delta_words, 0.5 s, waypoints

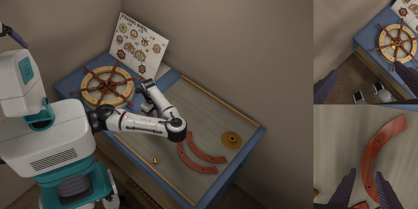R 5 1233 814, 15 98 -14, 68 0 74, 43. L -627 781 882, 12 93 35, 97 -19 16, 128. Base. Camera 1311, 0 80 60, 100 0 0

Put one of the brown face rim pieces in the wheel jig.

R right 1 down 52 tipaway 0 L right 0 B500500500
